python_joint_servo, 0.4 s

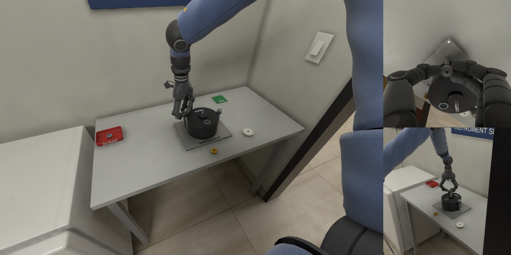R joints 133 19 -141 111 -46 27 -147, 732 -123 103, 0 -1 -100, 77 -64 1, 18, tips 0 -23 159, 15 18 160, -15 18 160. Torso joints 588. Base. Head -13 43. Camera 137 -23 569, 71 -17 -68, -23 -97 0
arm.servo_j([2.327, 0.334, -2.458, 1.931, -0.804, 0.468, -2.566])
arm.gripper.move(0.018)
arm.move_thumb(0.000, -0.023, 0.159)
arm.move_index(0.015, 0.018, 0.160)
arm.move_middle(-0.015, 0.018, 0.160)
torso.move(0.588)
base.move(0.000, 0.000, 0.000)
head.move(-0.235, 0.742)

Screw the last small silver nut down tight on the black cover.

arm.servo_j([2.341, 0.320, -2.484, 1.932, -0.773, 0.476, -2.814])
arm.gripper.move(0.016)
arm.move_index(0.015, 0.014, 0.160)
arm.move_middle(-0.015, 0.015, 0.160)
